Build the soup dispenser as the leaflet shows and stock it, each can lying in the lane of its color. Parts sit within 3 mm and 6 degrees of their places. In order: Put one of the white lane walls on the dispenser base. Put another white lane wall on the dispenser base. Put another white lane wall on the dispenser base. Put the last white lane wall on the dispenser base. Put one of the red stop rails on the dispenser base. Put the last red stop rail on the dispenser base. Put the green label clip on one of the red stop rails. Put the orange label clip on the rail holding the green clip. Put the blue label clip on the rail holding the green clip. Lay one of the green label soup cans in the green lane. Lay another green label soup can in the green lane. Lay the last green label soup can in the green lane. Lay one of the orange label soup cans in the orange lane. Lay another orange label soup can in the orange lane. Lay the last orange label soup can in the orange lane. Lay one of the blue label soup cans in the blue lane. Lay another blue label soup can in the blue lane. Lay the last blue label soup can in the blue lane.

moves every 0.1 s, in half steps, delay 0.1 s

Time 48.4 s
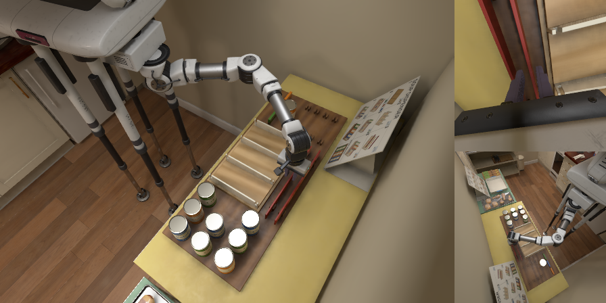C556 R551758391500600500418500557022e515693474

R500514500501500502500
R500524500
R499530498
R500528500
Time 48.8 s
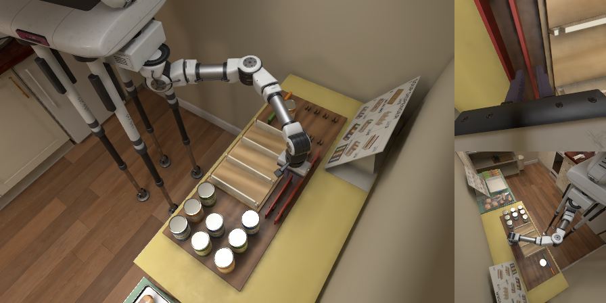C556 R551762391499600500418499557022e515695474

R500520500500500500478
R500514500
R500508500
R500504500
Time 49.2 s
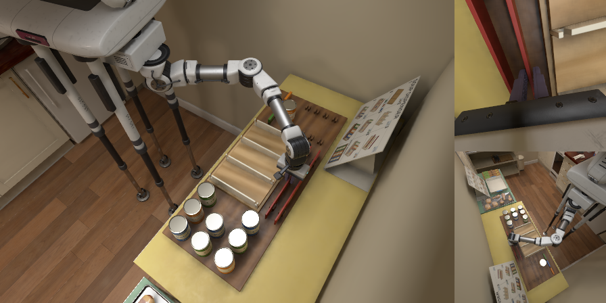C556 R550765391499600500418499557006e515697473

hold
hold
R500482500
R500458500
R502432499
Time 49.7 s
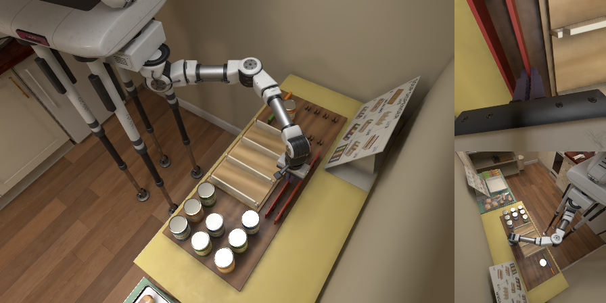C556 R551762391499600500418499557005e515695474

R496420502
R476428518
R451444536
R430460552
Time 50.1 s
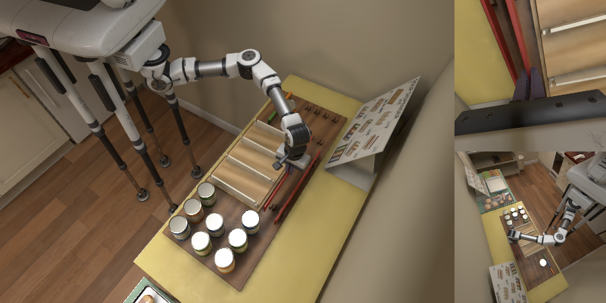C556 R546747394500600500418500558005e514687479

R415472558
R410480561e488488582
R409486564
R409490564
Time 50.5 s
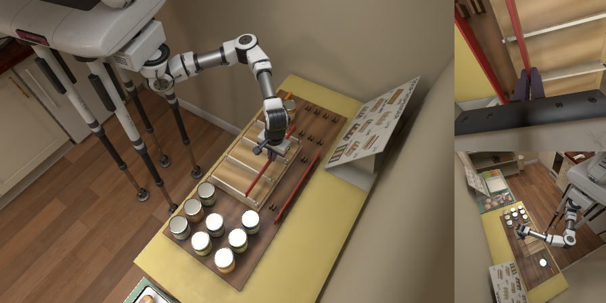C556 R528742407500600500418500558005e512683496

R409492564
R408496565
R408500565
R411506563
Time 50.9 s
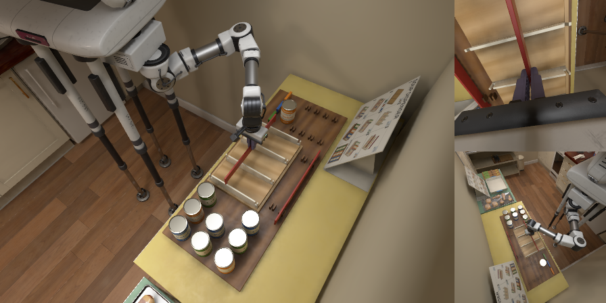C556 R509741420501600500418500558005e507680511

R419516556
R442528539
R468534520
R488526507498500501500
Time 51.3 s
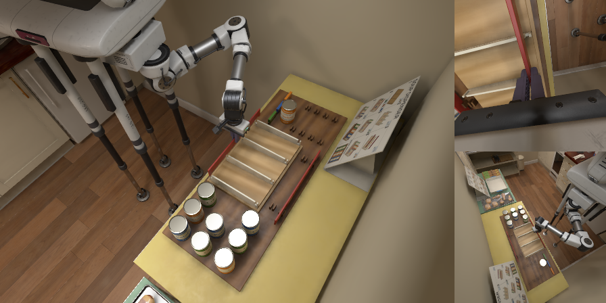C556 R497746429500600501418500558005e503682519

hold
hold
hold
R503502501
R504504503
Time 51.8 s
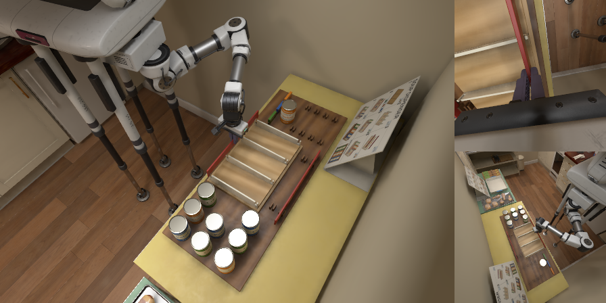C556 R497748429500600500418500558005e503683519

R502504504
R501504502
R500510500
R500516500
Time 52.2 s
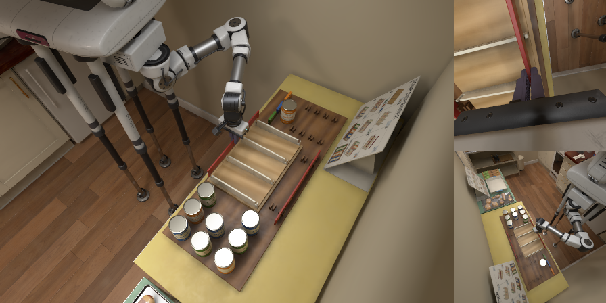C556 R497749429500600500418500558005e503683520

R500520500
R500520500
R497524499
R498526501
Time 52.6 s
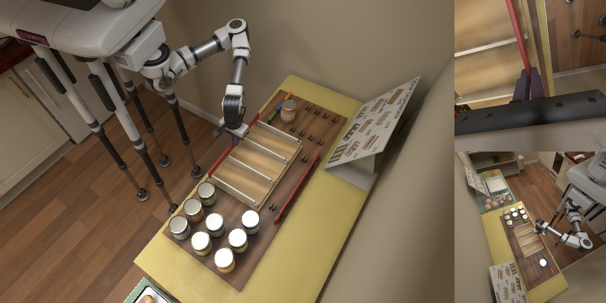C556 R497753429500600500418500557005e504685520

R498522501503500501500
R499516503
R496508502502500504500
R496504502
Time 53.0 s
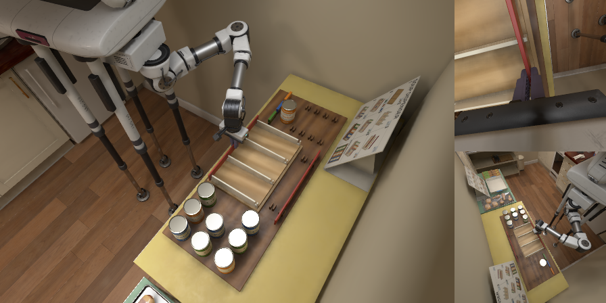C556 R497757430500600501418499557005e504687519

R496502502
hold
hold
R496502502501500502512
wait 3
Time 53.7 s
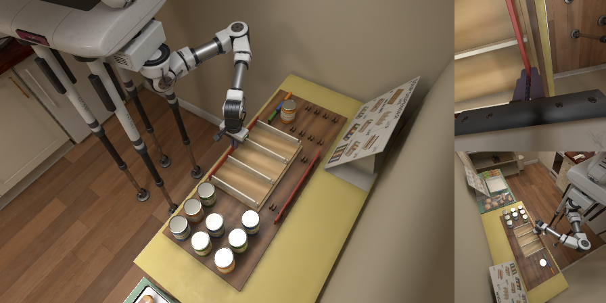C556 R497758429499600501418499557005e504687519

hold
hold
hold
hold
R500476500
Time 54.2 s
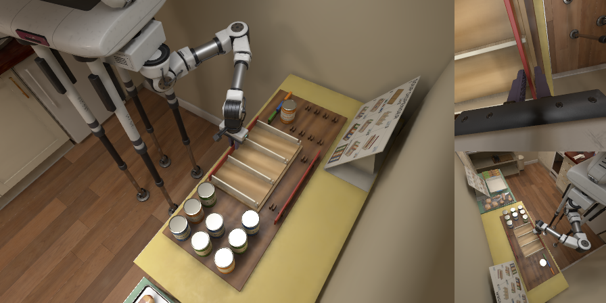C556 R497758430499600501418498557017e504687519

R502454499
R512440493
R529440482500500500505
R556456460
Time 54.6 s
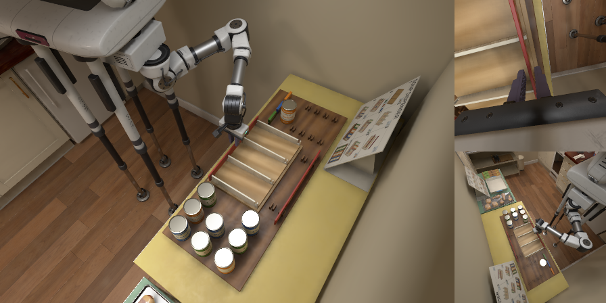C556 R498748429499600501418498557017e504682518

R578478443
R591494434
R595500432499500498500
R595506432
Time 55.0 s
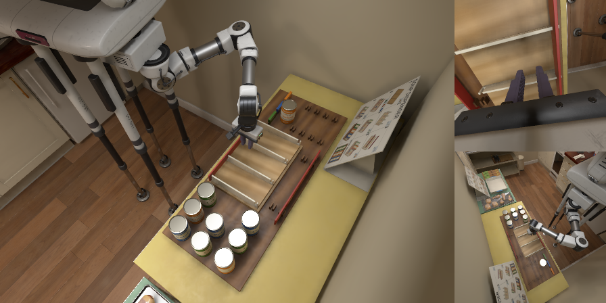C556 R514743417498600501418497558022e509682505

R596510434
R596514434
R596516434500500496500
R593518433
